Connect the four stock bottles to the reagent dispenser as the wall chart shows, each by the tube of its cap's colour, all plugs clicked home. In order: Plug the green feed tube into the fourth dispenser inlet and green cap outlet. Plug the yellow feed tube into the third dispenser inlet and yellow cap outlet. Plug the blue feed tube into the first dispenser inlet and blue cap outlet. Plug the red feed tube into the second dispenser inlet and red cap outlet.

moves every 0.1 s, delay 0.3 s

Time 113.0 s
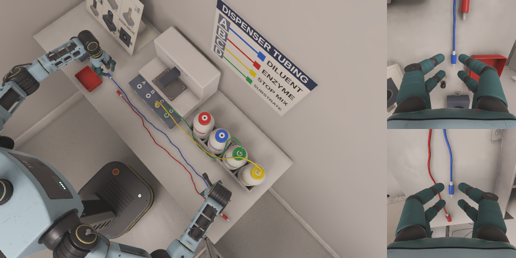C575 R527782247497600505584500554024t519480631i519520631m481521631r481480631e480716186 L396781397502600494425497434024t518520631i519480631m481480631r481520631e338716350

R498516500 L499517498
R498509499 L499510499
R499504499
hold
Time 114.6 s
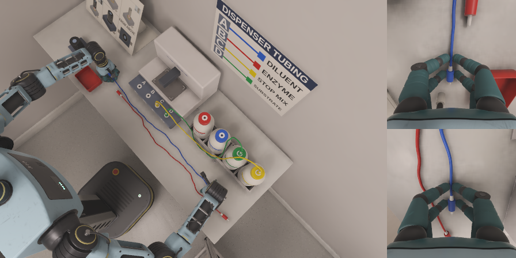C575 R526794249497600505584500554002t519490631i519509632m481515631r481485631e478722191 L397794395502600494425498434003t518509631i519490631m481482631r481512632e343721346

Rt500508496i500488494m500490497r500509497 Lt500493499i500508499
Rt500518490i500473484m500475489r500524489 Lt500492496i500511495m500509497r500491496
Rt500527483i500462472m500464479r500536479 Lt500482490i500526485m500524490r500476488
Rt500529482i500460469m500463476r500537476 Lt500473483i500538473m500536480r500465478
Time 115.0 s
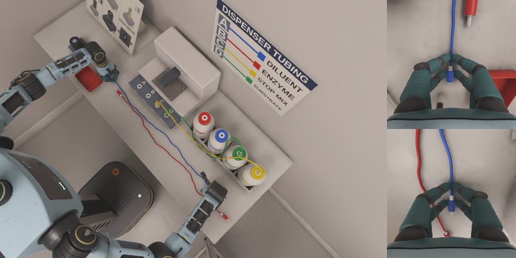C575 R526794249497600505584500554001t519491633i519508633m481516631r481485631e478722191 L397794395502600494425498434000t518507633i519491633m481482631r481512632e343721346

Rt500528482 Lt500471481i500540469m500538477r500463474
Li500539470
hold
Lr500464475
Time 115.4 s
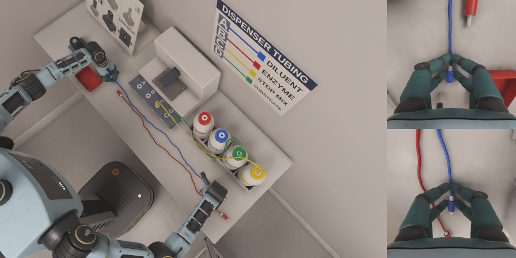C575 R526794249497600505584500554000t519492632i519506632m481512630r481487630e478722191 L397794395502600494425497434000t518506632i519493632m481484630r481510631e343721346

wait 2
R498491501500500500500 L501490497
R497478504 L503477494
R497460508502501500500 L506460491499499497500
R496447510505502500500 L505450488498497493500
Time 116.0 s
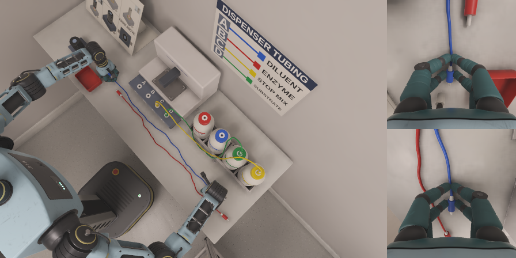C575 R526794249497600505584500554000t519492632i519506632m481512630r481487630e478722191 L397794395502600494425497434000t518505631i519493632m481484630r481510631e343721346

R495438513511505501500 L505447486496493487500
R496433515517508501500 L504449485494490481500e463493502
R497434516522511502500 L504456485493488477500
R498437516525512502500 L504462485492488475500
